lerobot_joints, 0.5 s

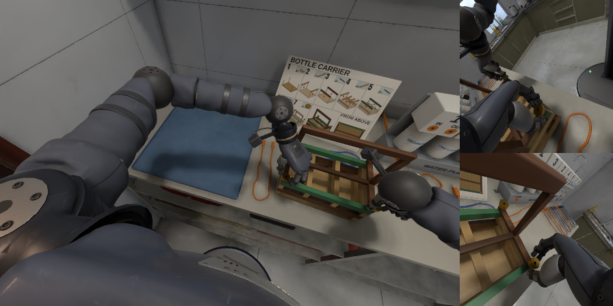R joints 57 57 -75 127 36 -110 117, 442 -288 137, -1 -1 -100, 58 -82 0, 24, tips 15 27 124, 24 67 125, 6 65 126, -10 42 56, -22 41 51. L joints 80 25 -96 95 109 -56 -54, 430 -25 138, 0 1 -100, 42 91 1, 24, tips 15 -27 125, 24 -65 125, 6 -66 125, -10 -43 56, -22 -42 51. Torso joints 743. Base. Head 25 55. Camera 116 30 643, 52 24 -82, 42 -91 0
{"right_j1.pos": 56.9, "right_j2.pos": 56.7, "right_j3.pos": -75.1, "right_j4.pos": 127.2, "right_j5.pos": 35.6, "right_j6.pos": -109.6, "right_j7.pos": 117.0, "right_grip.pos": 25, "right_thumb_x.pos": 15.2, "right_thumb_y.pos": 27.0, "right_thumb_z.pos": 124.4, "right_index_x.pos": 23.7, "right_index_y.pos": 66.9, "right_index_z.pos": 124.8, "right_middle_x.pos": 6.3, "right_middle_y.pos": 64.7, "right_middle_z.pos": 125.5, "right_ring_x.pos": -9.9, "right_ring_y.pos": 42.0, "right_ring_z.pos": 56.3, "right_little_x.pos": -21.7, "right_little_y.pos": 41.3, "right_little_z.pos": 50.7, "left_j1.pos": 80.0, "left_j2.pos": 24.9, "left_j3.pos": -96.1, "left_j4.pos": 95.4, "left_j5.pos": 109.3, "left_j6.pos": -56.0, "left_j7.pos": -54.0, "left_grip.pos": 25, "left_thumb_x.pos": 15.4, "left_thumb_y.pos": -26.6, "left_thumb_z.pos": 124.8, "left_index_x.pos": 24.4, "left_index_y.pos": -64.8, "left_index_z.pos": 125.5, "left_middle_x.pos": 6.1, "left_middle_y.pos": -66.1, "left_middle_z.pos": 125.3, "left_ring_x.pos": -10.1, "left_ring_y.pos": -43.1, "left_ring_z.pos": 55.9, "left_little_x.pos": -21.8, "left_little_y.pos": -41.7, "left_little_z.pos": 51.2, "t1.pos": 742.5, "forward.pos": 0.0, "left.pos": 0.0, "turn_left.pos": 0.0, "pan.pos": 24.6, "tilt.pos": 55.1}

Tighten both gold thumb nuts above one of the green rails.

{"right_j1.pos": 57.2, "right_j2.pos": 71.3, "right_j3.pos": -79.5, "right_j4.pos": 132.3, "right_j5.pos": 30.9, "right_j6.pos": -76.8, "right_j7.pos": 85.5, "right_grip.pos": 31, "right_thumb_x.pos": 15.3, "right_thumb_y.pos": 25.2, "right_thumb_z.pos": 124.4, "right_index_x.pos": 23.5, "right_index_y.pos": 68.8, "right_index_z.pos": 125.8, "right_middle_x.pos": 6.3, "right_middle_y.pos": 69.5, "right_middle_z.pos": 125.6, "right_ring_x.pos": -9.9, "right_ring_y.pos": 40.9, "right_ring_z.pos": 62.2, "right_little_x.pos": -21.3, "right_little_y.pos": 39.8, "right_little_z.pos": 55.6, "left_j1.pos": 87.7, "left_j2.pos": 29.1, "left_j3.pos": -108.7, "left_j4.pos": 111.1, "left_j5.pos": 72.8, "left_j6.pos": -36.3, "left_j7.pos": 12.3, "left_grip.pos": 33, "left_thumb_x.pos": 15.5, "left_thumb_y.pos": -23.5, "left_thumb_z.pos": 124.8, "left_index_x.pos": 23.4, "left_index_y.pos": -70.2, "left_index_z.pos": 125.5, "left_middle_x.pos": 6.1, "left_middle_y.pos": -69.1, "left_middle_z.pos": 125.3, "left_ring_x.pos": -10.0, "left_ring_y.pos": -39.0, "left_ring_z.pos": 63.6, "left_little_x.pos": -20.9, "left_little_y.pos": -39.3, "left_little_z.pos": 57.9, "t1.pos": 748.4, "forward.pos": 0.0, "left.pos": 0.0, "turn_left.pos": 0.0, "pan.pos": 24.7, "tilt.pos": 54.9}
